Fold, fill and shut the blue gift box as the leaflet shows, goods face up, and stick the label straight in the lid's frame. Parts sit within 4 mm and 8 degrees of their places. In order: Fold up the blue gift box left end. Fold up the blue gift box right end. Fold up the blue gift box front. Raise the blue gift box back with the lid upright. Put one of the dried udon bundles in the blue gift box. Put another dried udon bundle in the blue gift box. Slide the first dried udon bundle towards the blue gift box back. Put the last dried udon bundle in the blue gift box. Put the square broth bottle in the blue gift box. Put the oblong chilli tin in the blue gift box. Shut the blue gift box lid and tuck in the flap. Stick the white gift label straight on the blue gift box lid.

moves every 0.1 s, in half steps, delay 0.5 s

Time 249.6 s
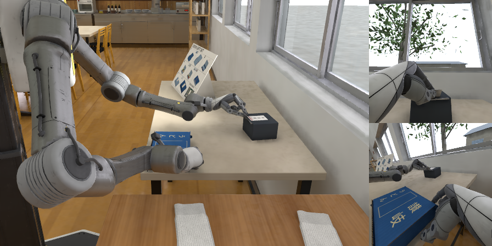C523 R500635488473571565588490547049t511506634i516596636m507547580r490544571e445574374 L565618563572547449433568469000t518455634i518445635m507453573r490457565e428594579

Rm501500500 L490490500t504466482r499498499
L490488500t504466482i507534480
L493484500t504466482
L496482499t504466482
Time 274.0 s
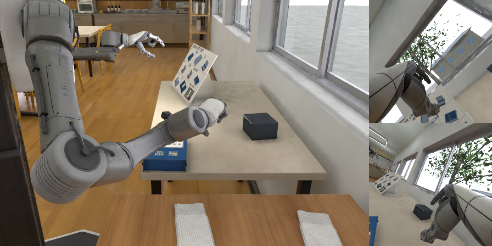C523 R527595489523573565553435555049t511506634i516596636m507547580r490544571e450572374 L468567647574564521434575503038t512487634i516412635m506453581r489457571e329566629

R537454465495508487500
R521472481497506490500
R507486490
hold
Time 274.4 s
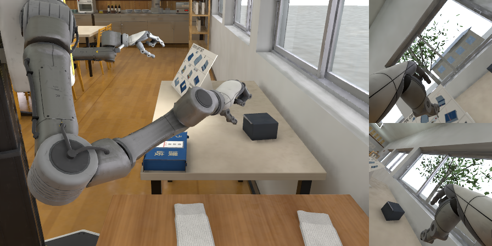C523 R545578475552569551544428553049t511506634i516596636m507547580r490544571e449572373 L468567647574564521434575503038t512487634i516412635m506453581r489457571e329566629

R498498499
hold
hold
hold
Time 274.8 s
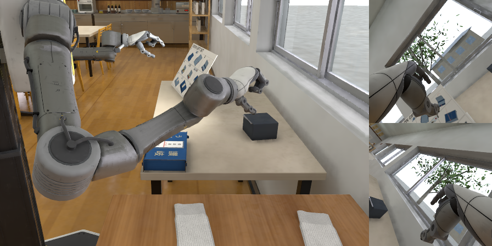C523 R554568467562565545540425553049t511506634i516596636m507547580r490544571e451568372 L468567647574564521434575503038t512487634i516412635m506453581r489457571e329566629

hold
hold
hold
hold
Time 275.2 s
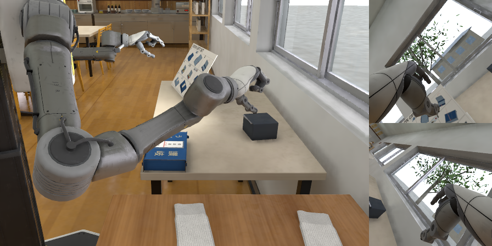C523 R554567466562564544540425553049t511506634i516596636m507547580r490544571e451569372 L468567647574564521434575503038t512487634i516412635m506453581r489457571e329566629

hold
hold
hold
hold
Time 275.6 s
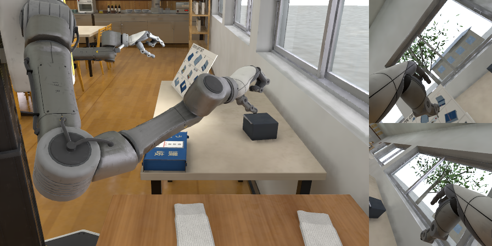C523 R554567466562564544540425553049t511506634i516596636m507547580r490544571e451569372 L468567647574564521434575503038t512487634i516412635m506453581r489457571e329566629

hold
hold
hold
hold
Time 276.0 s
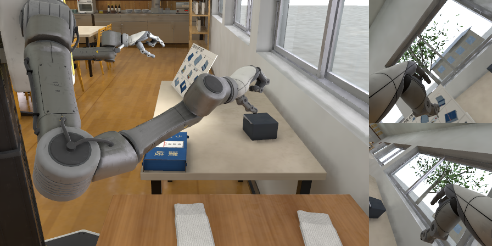C523 R554567466562564544540425553049t511506634i516596636m507547580r490544571e451569372 L468567647574564521434575503038t512487634i516412635m506453581r489457571e329566629

done
